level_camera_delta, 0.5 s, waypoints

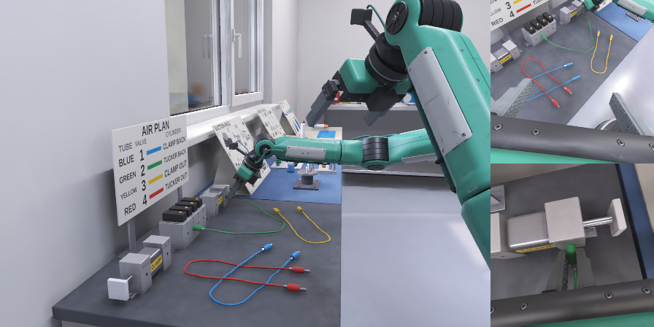R -52 386 1286, -54 83 13, 24 1 97, 13. L 169 66 675, -30 65 70, 93 4 36, 110. Camera 430, 0 21 98, 100 1 0

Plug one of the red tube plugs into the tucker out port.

R503499498500500500516 L501500500500500500500
